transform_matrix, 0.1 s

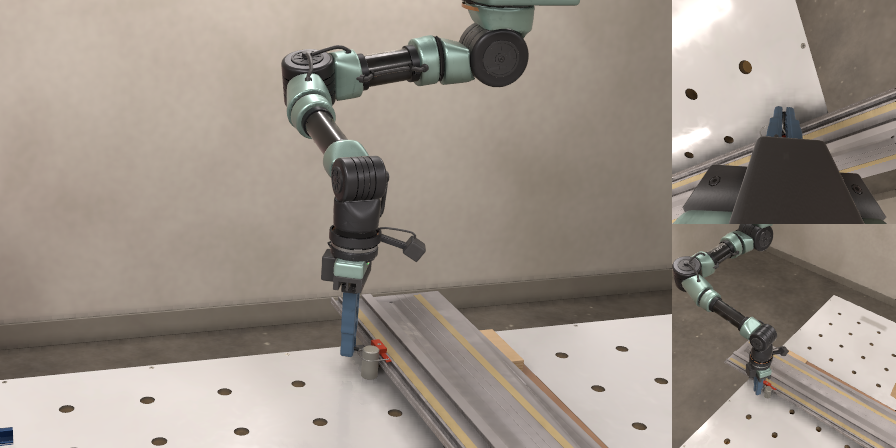R 372 272 37, 0 -1 -100, -48 -88 1, 5. Camera 815 1504 690, -30 -89 -34, -95 30 5
matrix: 0.876 -0.482 0.000 0.372 -0.482 -0.876 -0.009 0.272 0.004 0.008 -1.000 0.037; gripper: 0.005

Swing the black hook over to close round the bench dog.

gripper: 0.020
